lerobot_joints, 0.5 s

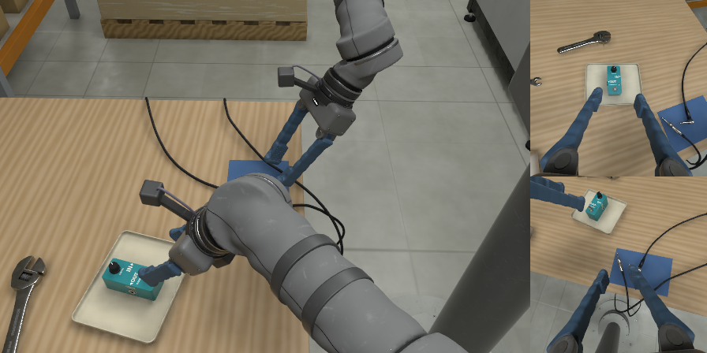R joints 89 27 -96 122 -153 91 50, 506 6 147, 50 21 -84, 40 -92 0, 40. L joints 88 48 -97 100 -131 58 22, 673 190 134, 56 -25 -79, -40 -91 0, 64. Camera 499 577 758, 4 -67 -74, -100 -6 0
{"right_j1.pos": 89.1, "right_j2.pos": 27.0, "right_j3.pos": -96.0, "right_j4.pos": 121.8, "right_j5.pos": -153.0, "right_j6.pos": 90.7, "right_j7.pos": 50.2, "right_grip.pos": 32, "left_j1.pos": 87.5, "left_j2.pos": 47.8, "left_j3.pos": -96.8, "left_j4.pos": 99.6, "left_j5.pos": -130.8, "left_j6.pos": 58.5, "left_j7.pos": 22.2, "left_grip.pos": 52}

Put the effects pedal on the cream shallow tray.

{"right_j1.pos": 89.2, "right_j2.pos": 26.9, "right_j3.pos": -96.1, "right_j4.pos": 121.8, "right_j5.pos": -153.0, "right_j6.pos": 90.8, "right_j7.pos": 50.2, "right_grip.pos": 32, "left_j1.pos": 88.1, "left_j2.pos": 48.9, "left_j3.pos": -96.4, "left_j4.pos": 100.4, "left_j5.pos": -128.6, "left_j6.pos": 57.8, "left_j7.pos": 19.0, "left_grip.pos": 52}
